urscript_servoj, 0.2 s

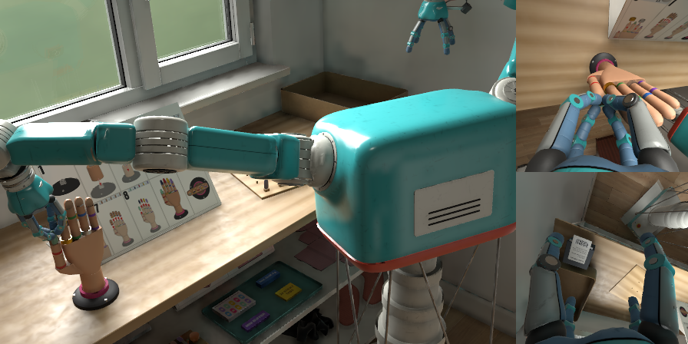R joints 130 78 -93 92 -57 105 131, 437 -324 328, 0 0 -100, 0 100 0, 126, tips 0 -73 123, 72 0 123, 0 72 123, -72 0 123. L joints 70 130 -93 53 -45 99 -84, 118 773 200, 10 -23 -97, 92 -35 18, 8, tips 0 10 121, 10 0 122, 0 -12 122, -10 0 123. Torso joints 298. Base. Camera -936 692 797, 84 -28 -46, -35 -93 -7
servoj([2.2629, 1.3623, -1.6270, 1.6009, -0.9987, 1.8322, 2.2928]) # right
rq_move(0) # right
set_thumb([0.000, -0.073, 0.123]) # right
set_index([0.072, 0.000, 0.123]) # right
set_middle([0.000, 0.072, 0.123]) # right
set_ring([-0.072, 0.000, 0.123]) # right
servoj([1.2174, 2.2698, -1.6289, 0.9300, -0.7925, 1.7283, -1.4585]) # left
rq_move(238) # left
set_thumb([0.000, 0.010, 0.121]) # left
set_index([0.010, 0.000, 0.122]) # left
set_middle([0.000, -0.012, 0.122]) # left
set_ring([-0.010, 0.000, 0.123]) # left
set_torso([0.298])
set_base([0.000, 0.000, 0.0000])

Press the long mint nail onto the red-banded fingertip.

servoj([1.1933, 2.2636, -1.5619, 0.8884, -0.8123, 1.7829, -1.4553]) # left
rq_move(232) # left
set_index([0.014, 0.000, 0.123]) # left
set_middle([0.000, -0.014, 0.122]) # left
set_ring([-0.012, 0.000, 0.122]) # left
set_base([0.000, 0.000, -0.0001])
